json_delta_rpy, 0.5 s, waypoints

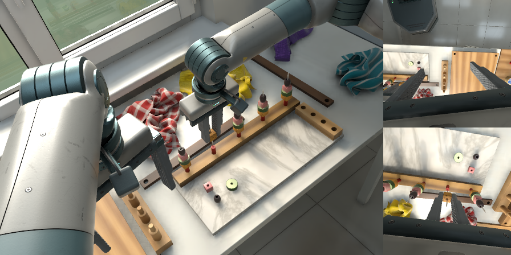R 635 63 118, 15 -3 -99, 19 98 0, 23. L 507 349 301, 0 0 -100, 0 100 0, 128. Camera 219 409 780, 54 -38 -76, -70 -69 -15

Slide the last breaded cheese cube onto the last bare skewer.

{"right": {"position": {"x": -0.1, "y": 0.5, "z": -39.0}, "rotation": {"roll": 0.4, "pitch": -0.3, "yaw": 0.5}, "grip": 0.30}, "left": {"position": {"x": -0.1, "y": 0.0, "z": 0.0}}}
